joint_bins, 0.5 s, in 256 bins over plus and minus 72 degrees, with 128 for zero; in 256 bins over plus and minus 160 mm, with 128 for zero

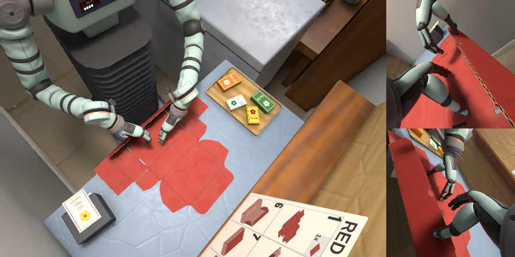R joints 8 17 -13 116 49 -82 8, 433 -147 56, 14 1 -99, 79 60 12, 61, tips 16 -1 104, 18 72 105, 3 72 106. L joints 42 15 -44 78 69 -67 -8, 465 -37 13, 3 -3 -100, -32 95 -4, 81, tips 13 10 103, 18 -89 104, 3 -90 106. Torso joints 266. Base. Camera 727 -235 903, -22 30 -93, 65 75 9

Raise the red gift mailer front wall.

136 127 128 114 131 127 128 155 125 135 128 128 128 128 128 128 128 128 128 128 128 128 128 128 255 128 128 128 128 128 128 128 128 127 128 128 128 128
